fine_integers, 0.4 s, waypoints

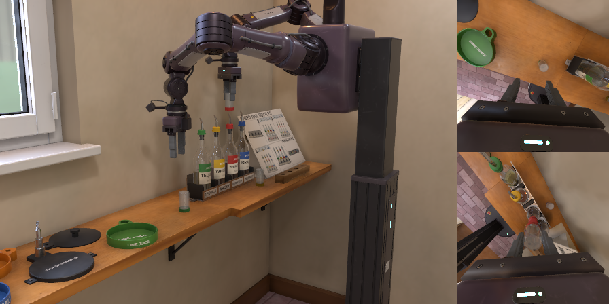R 479 -22 361, 0 0 -100, 88 -47 0, 36. L 424 368 212, 0 0 -100, 26 -97 0, 54. Base. Camera -502 1476 496, 54 -82 -19, -84 -55 0
47875,-2214,36138,-26923,-16174,-22,3556,42418,36818,21194,31105,4142,5,5362,0,0,0

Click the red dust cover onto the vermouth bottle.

47928,-2400,32849,-26915,-16168,-18,130,42410,36805,21203,31103,4143,4,5362,7,-3,0
